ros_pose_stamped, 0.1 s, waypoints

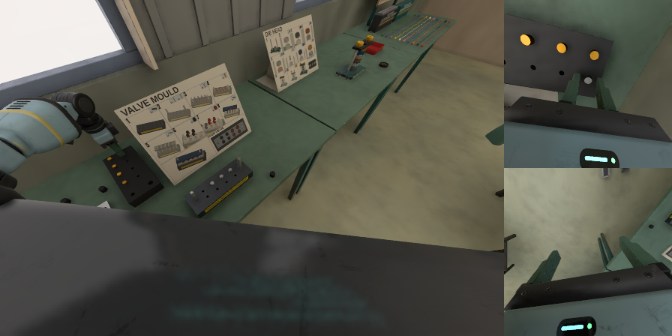R 344 -392 402, 0 0 -100, 0 100 0, 110. L 504 586 59, -1 0 -100, 64 77 0, 30. Base. Head 6 55. Camera 127 8 575, 56 6 -82, 11 -99 0
right_pose: {position: {x: 0.3439, y: -0.3917, z: 0.4016}, orientation: {x: 0.000, y: 1.000, z: 0.000, w: 0.002}}
right_gripper: {position: 0.1100}
left_pose: {position: {x: 0.5043, y: 0.5864, z: 0.0591}, orientation: {x: -0.341, y: -0.940, z: 0.000, w: 0.003}}
left_gripper: {position: 0.0297}
base: {forward: 0.0000, left: 0.0000, turn_left: 0.000}
head: {pan: 0.111, tilt: 0.968}

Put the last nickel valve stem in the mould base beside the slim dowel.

right_pose: {position: {x: 0.3450, y: -0.3910, z: 0.4010}, orientation: {x: 0.001, y: 1.000, z: 0.001, w: 0.000}}
left_pose: {position: {x: 0.5044, y: 0.5861, z: 0.0524}, orientation: {x: -0.344, y: -0.939, z: -0.002, w: 0.005}}
